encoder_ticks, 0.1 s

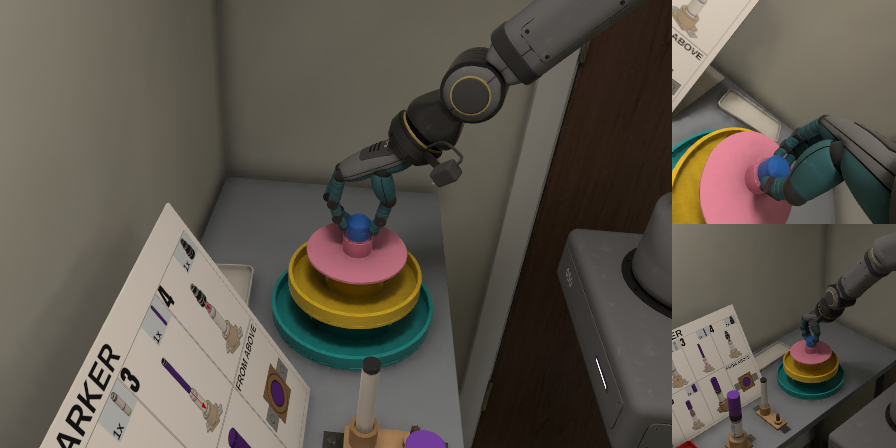R joints -42 5 -49 136 10 4 -4, 442 -39 144, 0 1 -100, 98 -20 0, 22, tips 14 21 104, 18 56 105, 4 56 104. Torso joints 523. Base. Camera 442 597 593, 3 -81 -58, -100 -8 5
1572,2105,1488,3591,2164,2099,2000,22,14,21,104,18,56,105,4,56,104,523,0,0,2048

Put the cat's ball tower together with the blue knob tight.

1274,2179,1219,3589,1937,2117,2382,7,15,41,99,17,43,101,4,51,103,523,0,0,2048
